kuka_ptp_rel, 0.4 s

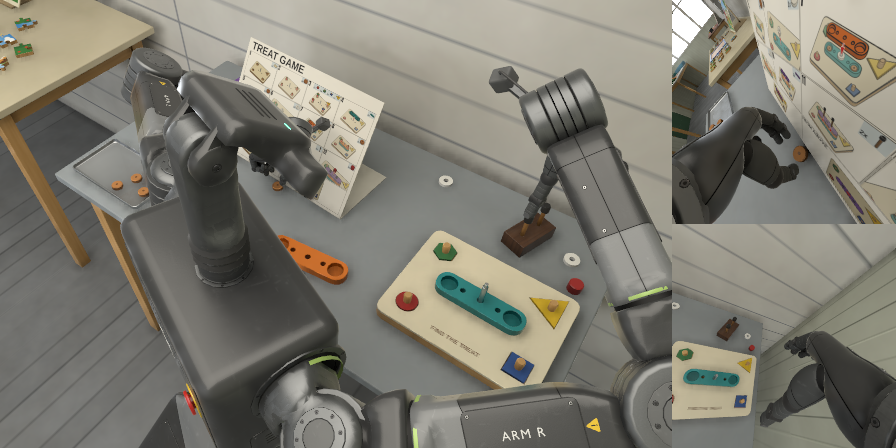R joints 115 34 -73 103 -99 101 -114, 455 -112 459, 0 0 -100, 100 0 0, 96, tips 15 -12 123, 21 106 124, 4 106 125, -13 107 122, -28 104 102. L joints 84 83 -114 113 51 -90 141, 298 518 49, 0 0 -100, 19 -98 0, 39, tips 15 -20 124, 24 -74 125, 6 -74 125, -10 -40 66, -21 -39 60. Torso joints 327. Base. Camera -97 -394 1010, 35 55 -76, 85 -53 1

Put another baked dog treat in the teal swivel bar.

R: PTP_REL {A1 0.12, A2 -0.01, A3 0.06, A4 -0.09, A5 0.08, A6 0.08, A7 -0.06}
L: PTP_REL {A1 1.93, A2 -2.94, A3 -6.79, A4 -2.84, A5 -0.25, A6 4.35, A7 3.32}
L: GRIP(39.1)
SET_torso({t1 -1.0})
